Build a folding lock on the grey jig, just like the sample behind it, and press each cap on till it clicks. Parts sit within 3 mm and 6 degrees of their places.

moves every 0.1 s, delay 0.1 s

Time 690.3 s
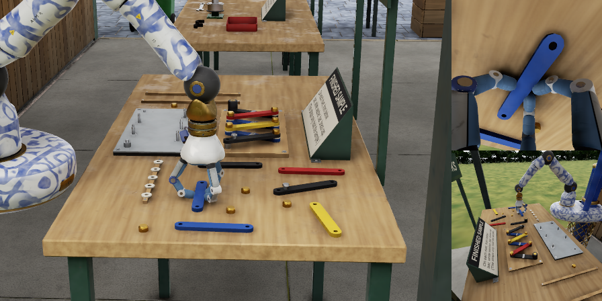C519 R487653619501600500600499496020t500476630i511511629m491511629e429535633

R501505501
R501500501
R501496501m504490494
R501492500
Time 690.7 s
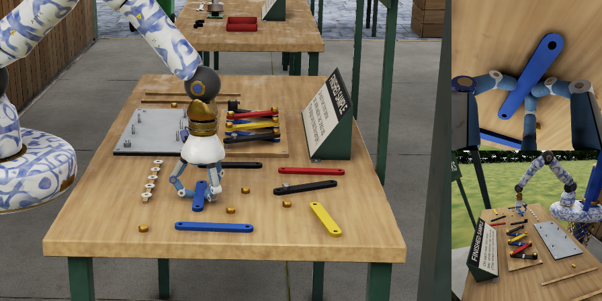C519 R487652619501600500600499496018t500476631i509511628m494511629e429535633

R500487500
R499483502500499500500t500512494m503491495
R497479509500496500500
R494477519500493500500
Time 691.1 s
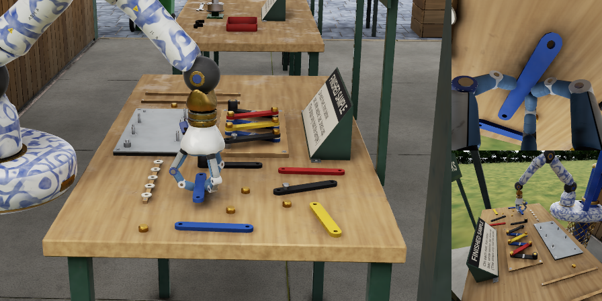C519 R487647620501600500600499497018t500476632i509511628m494511629e426533634

R490479531500489500500
R488482541500486500500
R486485547500484500500i497492496
R485488551500483501500
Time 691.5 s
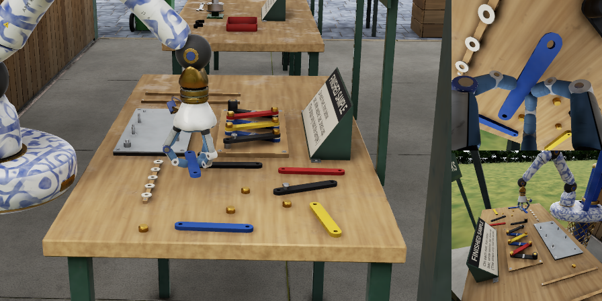C519 R481638637502600500598498518018t500476631i509511628m494511629e417524640

R484490551500482501500
R484492550501481501500
R485494549501481500500
R485495548501481500500
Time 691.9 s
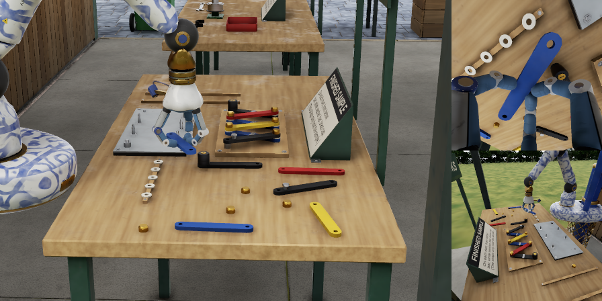C519 R474634656501600500591499541018t500476631i509511628m494511629e412521645

R485496548500481501500
R484497549500481501500t500512492
R485497550501481500500e495499518
R485498550501481500500e496501518
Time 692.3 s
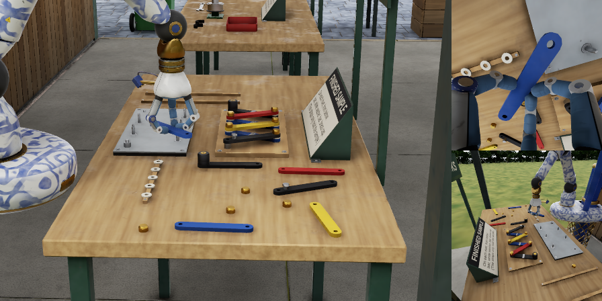C519 R466633680501600500573499568018t500477630i509511629m494511629e408519653

R484500551500482500500
R484502549500483500500
R486503545501485500500
R488504539501488500500
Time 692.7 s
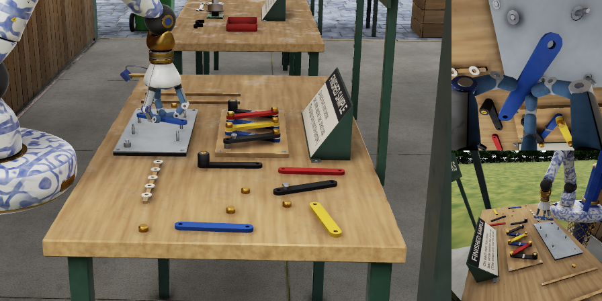C519 R459633698501600500556499583018t500477630i509511629m494511629e407520659

R490506532500491500500
R492508525500493500500
R495508516501495500500
R497507509501497500500t500511495i497492496m502489495
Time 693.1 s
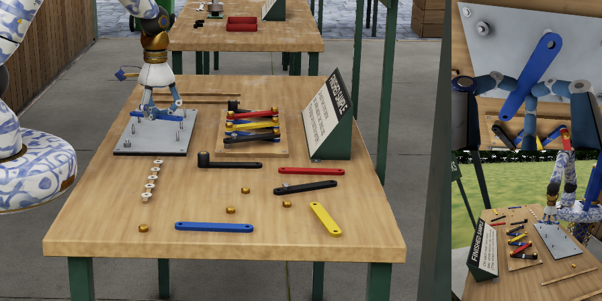C519 R455636711501600500544499590018t500477630i509511629m494511629e409523665

R499504504500498500500
hold
R500500499
hold
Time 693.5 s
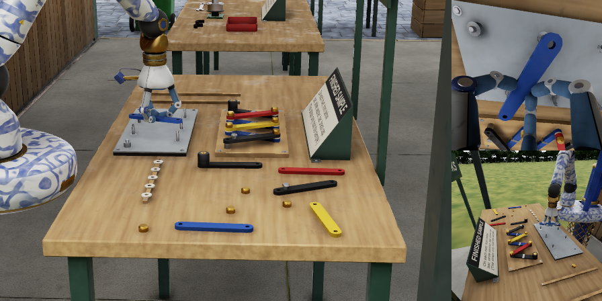C519 R454638713501600500542499591018t500477630i509511629m494511629e410524667

hold
hold
R499503500502501501500
R499506500503502502500
R499508500
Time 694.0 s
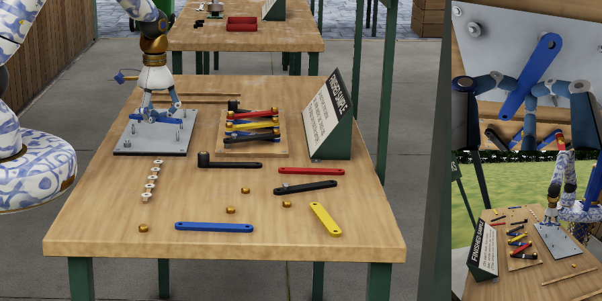C519 R454639713500600502543498590018t500477630i509511629m494511629e411525666

R499507499
R500505500
R500504500
R500505500
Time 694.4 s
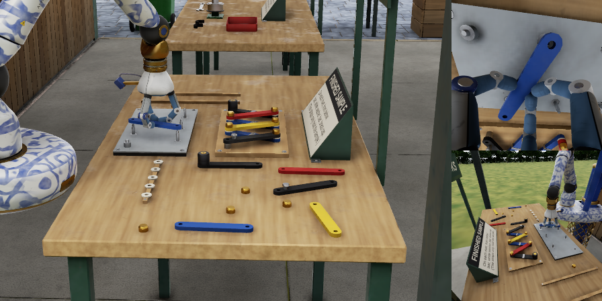C519 R454642713499600503544498590018t500477630i509511629m494511629e412526667

R500506499
R500507499
R500508500
R499508500
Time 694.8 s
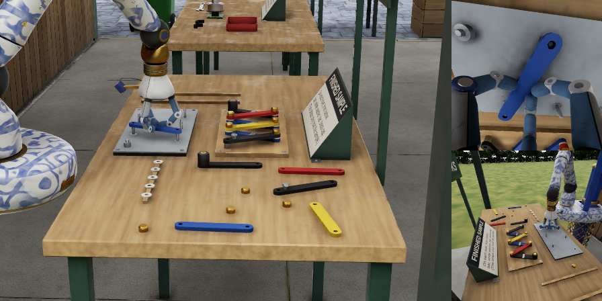C519 R454645713499600503544498590018t500477630i509511629m494511629e414527668

R499508500
R500507500
R500506500
R500504500
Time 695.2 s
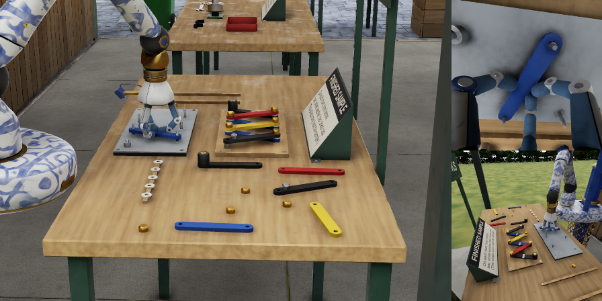C519 R454648713499600503544498590018t500477630i509511629m494511629e415529669

hold
Rt500512493
hold
Rt500509495i497495497m503495496
